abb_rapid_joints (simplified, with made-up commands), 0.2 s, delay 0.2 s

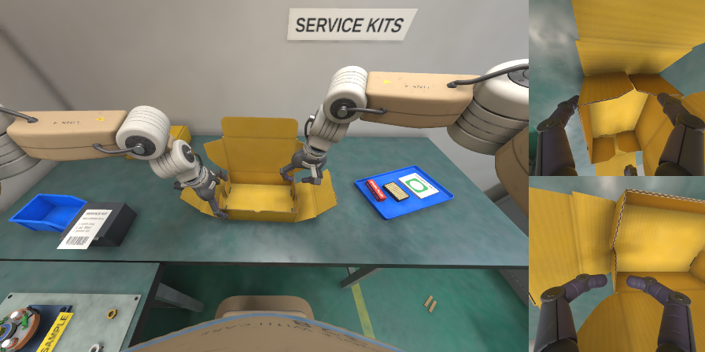R joints 102 12 -103 81 -70 6 71, 470 -104 895, 14 14 -98, -1 99 14, 25, tips 0 -21 130, 0 20 130. L joints 94 28 -101 107 -62 -12 -10, 429 128 864, 25 -26 -93, 97 10 23, 111, tips 0 68 144, 0 -60 146. Torso joints 465. Base. Head 0 48. Camera 103 1 1333, 67 0 -75, 0 -100 0
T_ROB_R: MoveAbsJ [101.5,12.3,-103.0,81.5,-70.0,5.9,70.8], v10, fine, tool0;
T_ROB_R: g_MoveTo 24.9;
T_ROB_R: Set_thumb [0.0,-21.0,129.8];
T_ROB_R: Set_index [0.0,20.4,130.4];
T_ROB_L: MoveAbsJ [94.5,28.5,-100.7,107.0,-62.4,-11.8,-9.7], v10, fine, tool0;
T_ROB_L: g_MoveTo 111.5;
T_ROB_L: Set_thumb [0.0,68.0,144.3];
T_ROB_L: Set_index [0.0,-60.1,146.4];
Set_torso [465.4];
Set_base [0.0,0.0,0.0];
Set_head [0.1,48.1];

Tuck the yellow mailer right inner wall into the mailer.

T_ROB_R: MoveAbsJ [106.5,24.5,-98.4,96.1,-66.7,9.9,72.3], v300, fine, tool0;
T_ROB_R: g_MoveTo 25.3;
T_ROB_R: Set_thumb [0.0,-21.4,129.2];
T_ROB_R: Set_index [0.0,20.9,130.2];
T_ROB_L: MoveAbsJ [94.1,28.2,-100.9,105.5,-62.5,-10.2,-10.3], v30, fine, tool0;
T_ROB_L: g_MoveTo 97.2;
T_ROB_L: Set_thumb [0.0,61.6,146.0];
T_ROB_L: Set_index [0.0,-58.0,146.8];
